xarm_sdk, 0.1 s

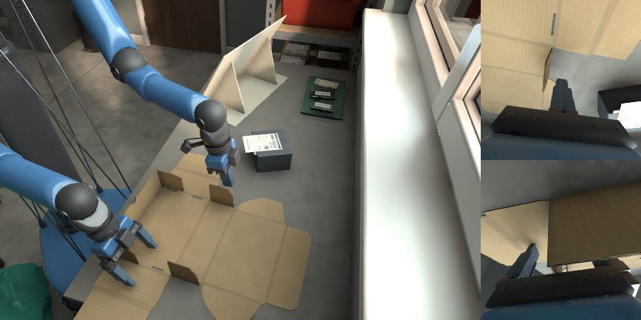R 552 -183 20, 43 8 -90, -17 98 0, 92. L 634 106 72, 17 3 -99, -18 98 0, 0. Base. Camera 939 -391 738, -34 62 -71, 88 48 0
right.set_servo_cartesian([552.2, -183.3, 19.7, 180.0, 25.8, -170.0])
right.set_gripper_position(830)
left.set_servo_cartesian([634.2, 105.9, 71.8, 179.9, 9.8, -169.4])
left.set_gripper_position(0)
base.move(0.0, 0.0, 0.0)

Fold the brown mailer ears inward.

right.set_servo_cartesian([550.0, -183.7, 8.4, 179.6, 26.2, -169.5])
left.set_servo_cartesian([661.9, 109.5, 58.4, 179.9, 10.1, -169.4])
base.move(0.1, 0.0, 0.0)
